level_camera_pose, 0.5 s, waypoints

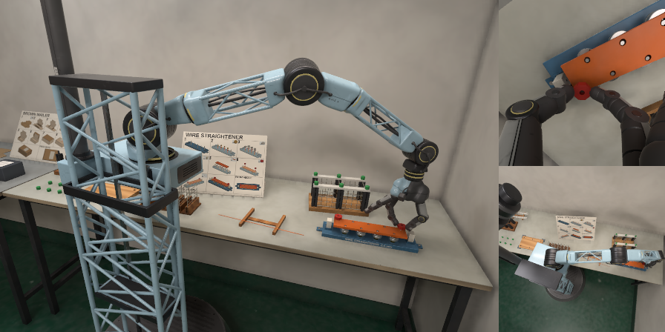R 568 575 946, 0 100 0, -69 0 72, 23, tips 0 -24 175, 30 122 159, 0 22 178, -30 123 158. Base. Camera 653, 1 36 93, 100 -2 0
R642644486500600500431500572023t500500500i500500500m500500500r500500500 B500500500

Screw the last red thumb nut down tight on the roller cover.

R642644486500600500513500599007t500513495i500485511m500478491r500487511
